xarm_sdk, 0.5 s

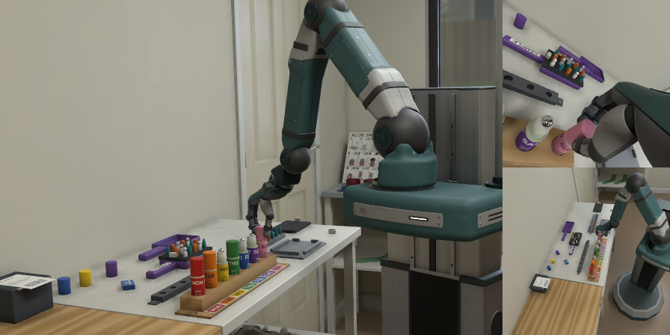R 41 -453 102, -1 -7 -100, -7 -99 7, 20, tips 12 29 124, 22 64 125, 4 65 124. Base. Camera 1228 824 487, -67 -73 -12, -74 68 -4
arm.set_servo_cartesian([41.4, -453.1, 102.5, 175.9, 0.2, -4.0])
arm.set_gripper_position(178)
arm.move_thumb(11.8, 29.4, 123.6)
arm.move_index(21.8, 64.0, 125.1)
arm.move_middle(3.8, 65.0, 124.1)
base.move(0.0, 0.0, 0.0)

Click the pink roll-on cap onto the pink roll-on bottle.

arm.set_servo_cartesian([41.6, -452.1, 111.2, 176.5, 0.1, -3.9])
arm.set_gripper_position(42)
arm.move_thumb(18.4, 62.7, 109.6)
arm.move_index(19.9, 41.6, 116.7)
arm.move_middle(4.3, 54.6, 120.5)
